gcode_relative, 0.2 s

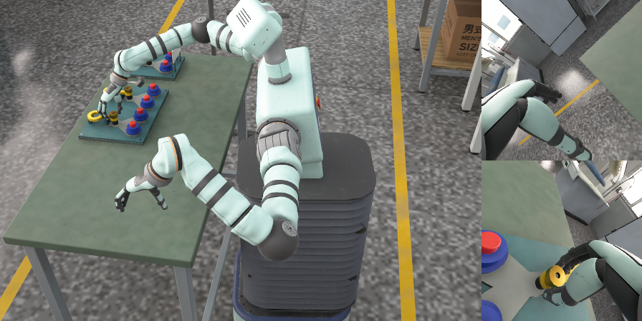R 653 -238 861, 0 0 -100, 77 64 0, 34, tips 12 16 105, 18 63 106, 4 63 105. L 392 427 1088, 0 0 -100, -100 0 0, 81, tips 13 10 103, 18 -89 104, 3 -89 105. Base. Camera 100 1316 2022, 5 -75 -66, -100 -4 -2

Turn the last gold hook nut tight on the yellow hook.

T1 G91 G1 X0.4 Y-0.5 Z12.5 A0.0 B0.0 C0.0 S35.2
T1 M100 (index) 0.0 1.0 0.0
